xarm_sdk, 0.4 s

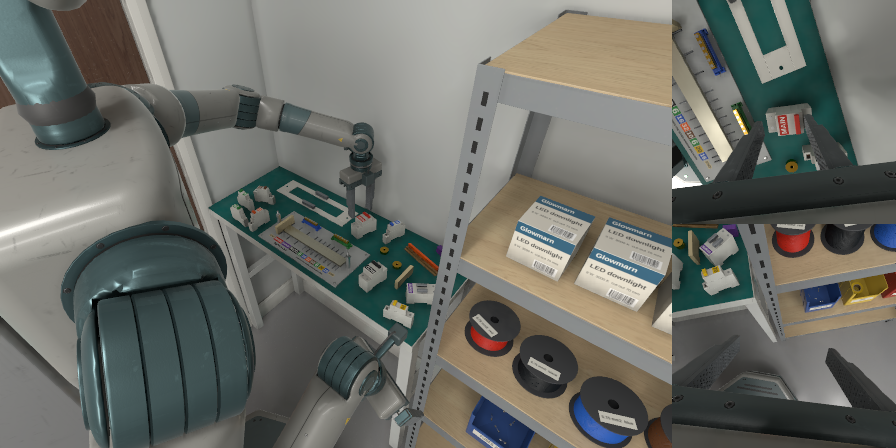R 373 -162 133, 46 12 -88, 3 -99 -12, 128. L 632 385 99, -1 2 -100, 99 11 -1, 60. Base. Camera 122 -442 883, 34 67 -66, 87 -49 -5
right.set_servo_cartesian([373.1, -161.6, 132.6, -172.4, -27.5, -1.8])
right.set_gripper_position(850)
left.set_servo_cartesian([632.1, 385.3, 99.1, -179.6, -1.1, 96.1])
left.set_gripper_position(399)
base.move(0.0, 0.0, 0.0)

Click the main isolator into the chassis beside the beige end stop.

right.set_servo_cartesian([372.6, -161.2, 132.8, -172.4, -27.6, -1.9])
left.set_servo_cartesian([640.6, 379.2, 97.5, -180.1, -0.2, 95.3])
base.move(0.0, -0.2, 0.0)
